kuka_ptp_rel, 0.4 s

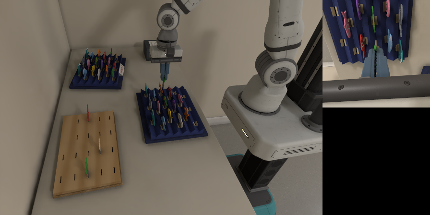R joints 17 11 126 0 43 -107, 436 -118 149, 0 0 -100, 100 -1 0, 2. Torso joints 503. Base. Camera 621 550 590, -20 -73 -65, -97 22 6

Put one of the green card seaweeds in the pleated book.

PTP_REL {A1 8.46, A2 -4.30, A3 6.19, A4 -0.10, A5 -1.93, A6 -8.38}
GRIP(0.5)
